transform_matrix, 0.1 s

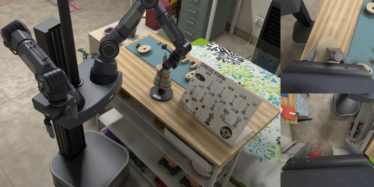R 323 -399 433, 0 0 -100, 0 100 0, 110. L 315 386 196, -50 -1 -87, -1 100 0, 65. Base. Camera 980 -887 1320, -40 62 -68, 83 56 3
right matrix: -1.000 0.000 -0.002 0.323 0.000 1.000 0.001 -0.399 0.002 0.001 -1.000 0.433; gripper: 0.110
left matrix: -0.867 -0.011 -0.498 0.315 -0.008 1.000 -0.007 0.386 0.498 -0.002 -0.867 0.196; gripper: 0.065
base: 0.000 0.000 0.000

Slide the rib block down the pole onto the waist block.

right matrix: -1.000 0.000 -0.001 0.323 0.000 1.000 0.001 -0.399 0.001 0.001 -1.000 0.433
left matrix: -0.867 -0.010 -0.498 0.315 -0.008 1.000 -0.007 0.385 0.498 -0.002 -0.867 0.196; gripper: 0.077
